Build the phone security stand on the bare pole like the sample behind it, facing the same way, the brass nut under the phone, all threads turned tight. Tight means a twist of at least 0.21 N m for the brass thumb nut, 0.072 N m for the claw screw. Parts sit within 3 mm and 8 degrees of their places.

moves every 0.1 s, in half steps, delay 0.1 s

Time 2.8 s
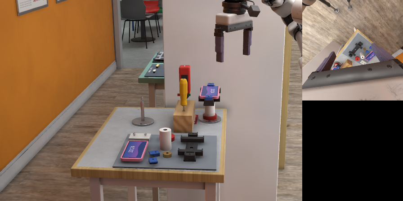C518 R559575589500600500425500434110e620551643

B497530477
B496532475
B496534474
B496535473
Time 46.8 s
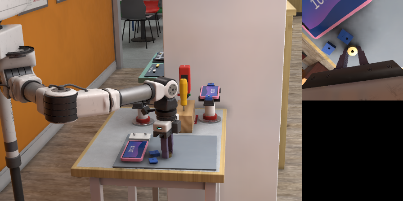C518 R509660613501600500540500591028e438595558

R493432523500492500500
R486416556500478500500e519466516
R477416589500462502500
R471430610500446502500
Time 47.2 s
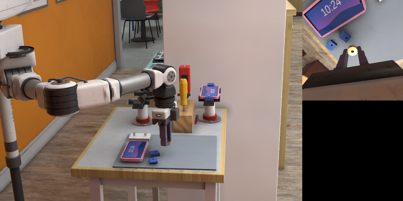C518 R507646621501600500531499595028e441588561

R466446622500436500500
R465456627500432500500
R466462630500432502500
R466464630500432502500
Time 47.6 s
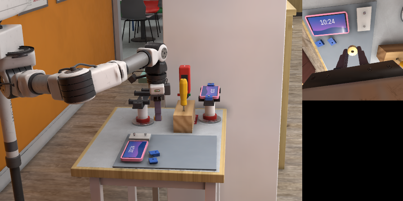C518 R501635645500600500486500599028e453583573

R464464629502432500500
R463464629502432500500
R464468629500432500500
R466474632500432500500
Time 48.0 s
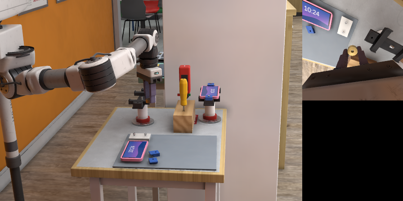C518 R494628672500600500441500581028e465580591

R466490624500434500500
R469510610500438500500
R480530577500450500500
R490542539500464500500
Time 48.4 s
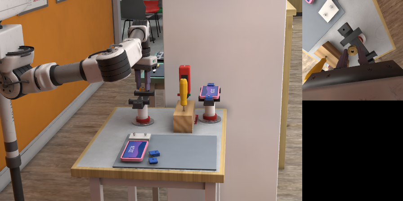C518 R488627696500600499411500546028e473581610

R498534510502480500500
R500518500
hold
hold
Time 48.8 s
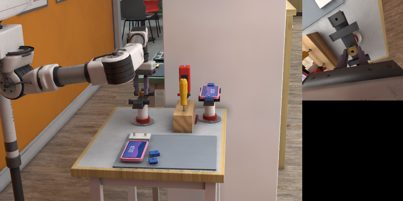C518 R487633699500600500406500534028e474584611

hold
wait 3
R500504500
R502510500498500498500
R502512500
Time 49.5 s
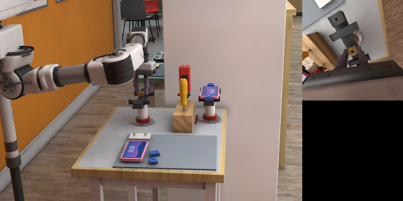C518 R487634699500600500406500535028e474584611

R500512500
R500510498
R500512498
hold
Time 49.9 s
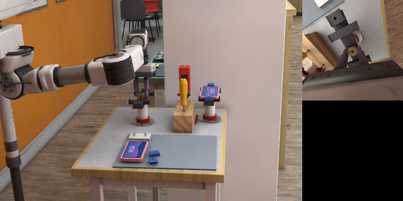C518 R487636699501600500406501534028e474585611

R501504496
hold
hold
R500500500500500500500
hold
hold
hold
R500500500
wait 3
R500500498500546500500
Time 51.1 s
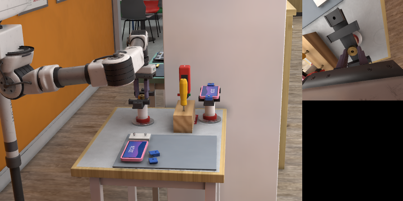C518 R487636699500600500406500534028e474585611

R501500496500590500500
R501500496500612500500
R500500498500616500500
R500500498500616500500
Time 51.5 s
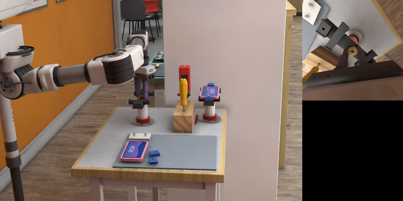C518 R488636699500600500442500582028e474582611

R500500498502616498500
R500500498502616498500
R500500500502616498500
R500500500502614500500
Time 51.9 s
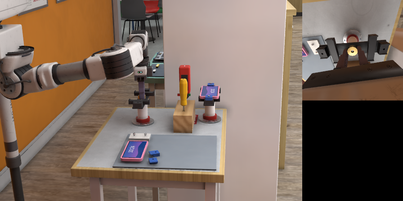C518 R488637699500600500511500599028e473579610

R500500500502614500500
R500500500502616498500
R500500502502616498500
R502500502504614499500
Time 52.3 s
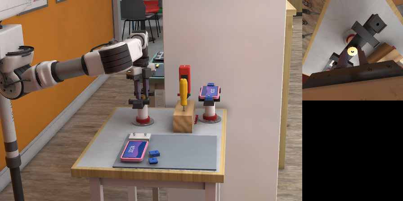C518 R487637699500600499580501560028e472575611

R502500502505614497500
R502500502503616496500
R502500502502616498500
R504500503502616498500e495484503
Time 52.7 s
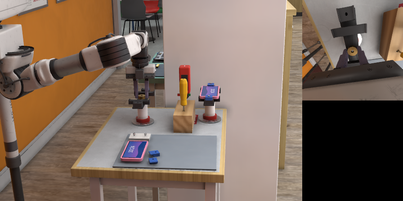C518 R487637699500600500596500473028e470568611

R504500503502614498500e502504500
R503500503502614498500
R503500503502616498500e499496504
R504500501502616498500e502508500
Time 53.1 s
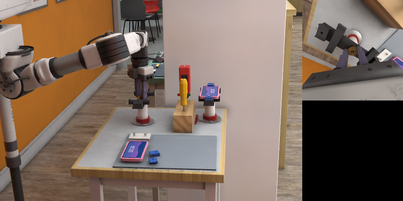C518 R487637699500600500555500417028e470568611

R506500501502616498500
R506500501502616498500e499496504
R506500501502616498500e502508498
R506500499502614498500
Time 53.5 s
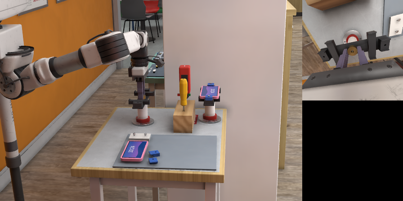C518 R487637699499600500466499406028e470568611

R504500499502614498500e496488501
R504500499503616497500
R504500499501608496500
R504500499500570498500
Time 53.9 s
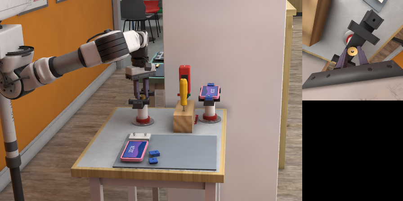C518 R487637699500600500409500460028e469564612

R504498499500528498500
hold
R503498497500500498500
hold
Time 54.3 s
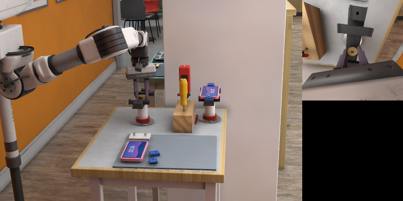C518 R487637699500600500402500480028e469563612

R500500500500500500500
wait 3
R500500500500498500510
R500500500500498500509
R500500500500500500500
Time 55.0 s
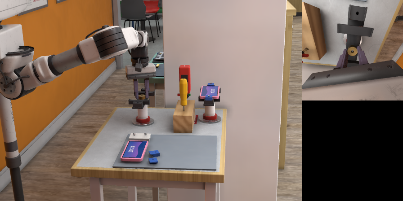C518 R487637699500600500402500480028e469563612

hold
hold
hold
R500500500500496500500
R502500498498464500500
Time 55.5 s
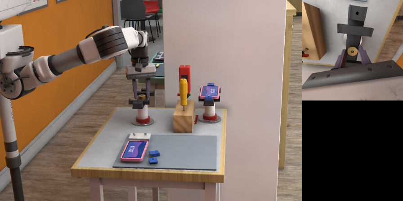C518 R487637699500600500402500480037e469564612

R503500497498422498500
R502500498498394500500
R500500498498388500500
R500500500498386500500
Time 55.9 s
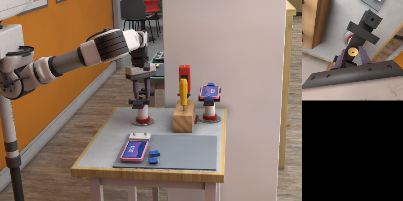C518 R488637699500600499428500431037e470568611

R500500500500386500500
R500500500500386502500
R500500500498388500500
R500502500498388500500
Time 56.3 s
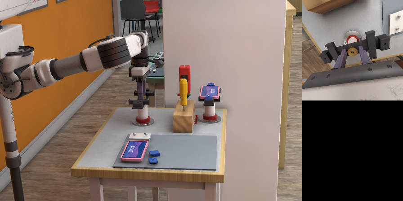C518 R488637699500600500500500400037e472573610

R498502500498386500500
R500500500498386500500e507530497
R500500500498386500500
R500500500500388502500
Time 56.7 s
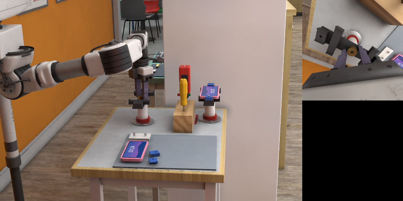C518 R487637699501600499572499431037e473578610

R500500500500388502500
R500500500498386500500
R500500502498386500500
R500500500498386500500
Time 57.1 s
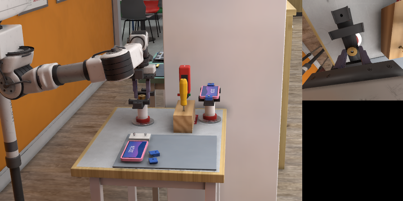C518 R487637699501600500600499504037e474582610

R500502500500388500500
R500502500500388502500
R500500500498386502500
R500500500498386500500
